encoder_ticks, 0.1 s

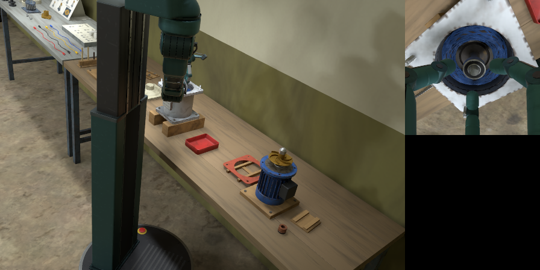R joints -111 32 106 -18 -100 -161, -60 457 246, 0 2 -100, -11 -99 -2, 50, tips 0 -33 152, 29 17 152, -29 17 152. Torso joints 700. Base. Camera 548 -1179 986, -24 83 -51, 93 35 13
785,2412,3257,1846,908,211,50,0,-33,152,29,17,152,-29,17,152,700,0,0,2048

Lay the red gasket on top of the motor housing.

785,2449,3274,1843,857,193,50,0,-33,152,28,17,152,-29,16,152,700,0,0,2048
